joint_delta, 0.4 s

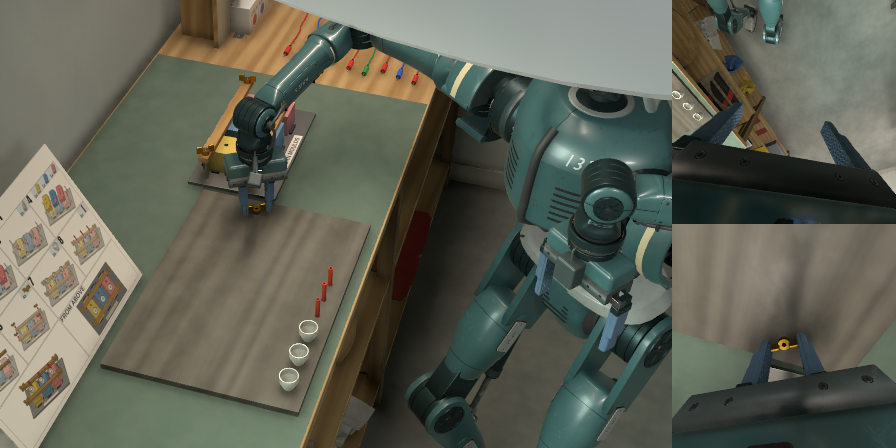R joints 63 84 -77 103 -96 77 -53, 378 -460 30, -1 0 -100, 95 -31 -1, 35. L joints -10 129 39 116 -44 92 -136, 323 263 345, 0 0 -100, 0 100 0, 110. Torso joints 401. Base. Camera 1153 849 1336, -44 -60 -66, -82 57 4

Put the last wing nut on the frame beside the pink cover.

R505503505503503509500465 B500500500
